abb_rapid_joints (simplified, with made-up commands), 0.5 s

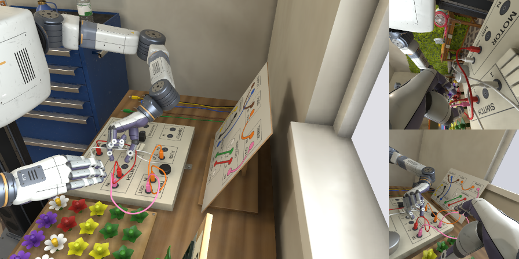R joints 15 65 -7 120 108 -51 -15, 463 -207 188, 4 56 -83, 67 60 44, 96, tips 15 -12 123, 21 106 124, 4 106 125, -13 107 122, -28 104 102. L joints 74 34 -86 95 135 -63 -128, 448 -22 92, 13 -66 -74, 92 35 -15, 15, tips 15 -26 124, 15 -68 126, 7 -43 71, -10 -40 65, -22 -39 60. Torso joints 616. Base. Camera 850 -546 661, -26 76 -60, 94 34 2
T_ROB_R: MoveAbsJ [14.8,64.6,-7.4,119.6,108.2,-51.5,-14.8], v10, fine, tool0;
T_ROB_R: g_MoveTo 96.0;
T_ROB_R: Set_thumb [14.9,-12.1,123.1];
T_ROB_R: Set_index [21.1,105.7,124.2];
T_ROB_R: Set_middle [4.0,106.4,125.3];
T_ROB_R: Set_ring [-12.5,106.7,121.6];
T_ROB_R: Set_little [-28.1,104.4,102.2];
T_ROB_L: MoveAbsJ [74.2,34.5,-86.3,94.8,135.0,-63.0,-127.8], v10, fine, tool0;
T_ROB_L: g_MoveTo 15.0;
T_ROB_L: Set_thumb [15.4,-25.6,124.4];
T_ROB_L: Set_index [15.0,-68.3,125.5];
T_ROB_L: Set_middle [6.6,-42.9,71.4];
T_ROB_L: Set_ring [-9.8,-40.2,65.3];
T_ROB_L: Set_little [-21.5,-39.5,59.7];
Set_torso [615.9];
Set_base [0.0,0.0,0.0];

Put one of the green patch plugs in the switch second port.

T_ROB_R: MoveAbsJ [15.0,64.6,-7.6,119.8,108.0,-51.4,-14.6], v10, fine, tool0;
T_ROB_R: Set_thumb [14.9,-12.0,123.1];
T_ROB_R: Set_index [21.1,105.6,124.2];
T_ROB_R: Set_ring [-12.6,106.7,121.6];
T_ROB_L: MoveAbsJ [87.2,38.9,-90.0,98.5,140.0,-73.4,-102.5], v200, fine, tool0;
T_ROB_L: g_MoveTo 13.5;
T_ROB_L: Set_thumb [14.8,-26.2,124.4];
T_ROB_L: Set_index [14.9,-66.4,125.5];
T_ROB_L: Set_middle [5.7,-43.8,74.8];
T_ROB_L: Set_little [-21.4,-39.5,60.0];
Set_base [0.0,-0.1,0.0];
